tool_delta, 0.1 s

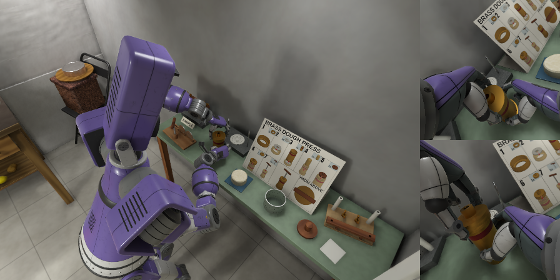R 34 954 900, -13 53 84, 99 0 16, 54, tips 15 13 124, 23 82 125, 6 81 125, -10 43 56. L 34 880 907, 0 100 0, -95 0 -31, 64, tips 15 -5 125, 24 -85 125, 6 -84 125, -10 -40 59. Base. Camera 1854, -1 71 70, 100 1 0

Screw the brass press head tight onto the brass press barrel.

R500500500500500500485t501538490i498480497m500480495r500499500 L500501500500500537485t501479499i499512499m500513498r500499498 B500500500
